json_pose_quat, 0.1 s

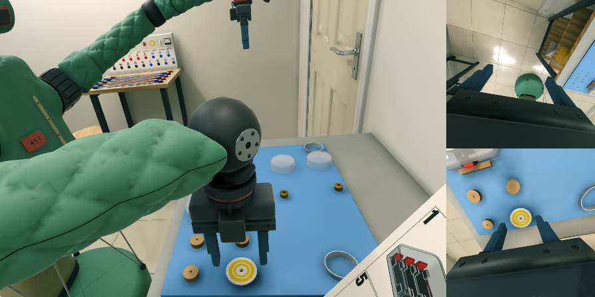R 713 -402 55, 1 0 -100, 100 -2 1, 61. L 762 338 259, 0 0 -100, 0 -100 0, 110. Base. Camera 738 -693 402, -9 87 -48, 99 4 -11
{"right": {"position": [0.713, -0.402, 0.055], "rotation": [0.001, 0.714, 0.700, 0.003], "gripper": 0.061}, "left": {"position": [0.762, 0.338, 0.259], "rotation": [0.000, -1.000, 0.000, 0.001], "gripper": 0.110}, "base": [0.000, 0.000, 0.000]}

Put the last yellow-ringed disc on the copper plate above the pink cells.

{"right": {"position": [0.713, -0.402, 0.051]}}
